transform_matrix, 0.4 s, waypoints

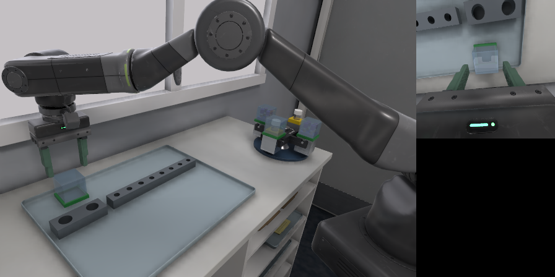R 492 613 915, 0 0 -100, -39 92 0, 66. Base. Camera -130 561 1264, 81 -41 -42, -41 -91 8
matrix: -0.919 -0.394 0.000 0.492 -0.394 0.919 -0.001 0.613 0.000 -0.001 -1.000 0.915; gripper: 0.066
base: 0.000 0.000 0.000

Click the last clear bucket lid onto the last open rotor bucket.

matrix: -0.919 -0.394 0.001 0.492 -0.394 0.919 0.000 0.613 0.000 0.000 -1.000 0.868
